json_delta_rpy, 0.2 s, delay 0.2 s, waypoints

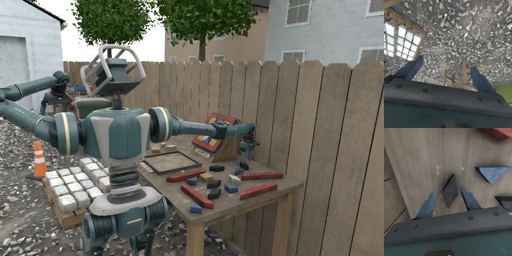R 17 -816 61, -3 -1 -100, -22 98 0, 59. L 417 226 360, 37 21 -90, -49 87 0, 110. Base. Camera -1100 330 623, 82 -53 -23, -54 -84 3

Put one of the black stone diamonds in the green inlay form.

{"right": {"position": {"x": 8.5, "y": 4.9, "z": -9.4}}, "left": {"position": {"x": 0.0, "y": 0.5, "z": 0.0}}, "base": {"forward": 0.2, "left": -0.3, "turn_left": 0.0}}
